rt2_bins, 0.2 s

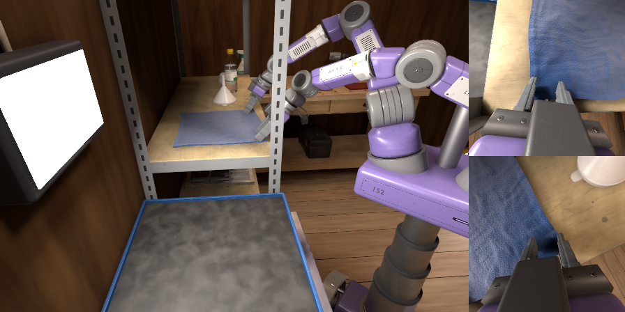R 26 -710 1117, 23 -46 -86, -89 -46 0, 42. L 195 -514 1118, 37 -51 -77, -81 -59 0, 42. Camera 896 23 1529, -63 -60 -49, -67 74 -3

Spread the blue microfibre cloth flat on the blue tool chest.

0 130 130 129 128 128 128 168 126 126 130 127 128 128 168
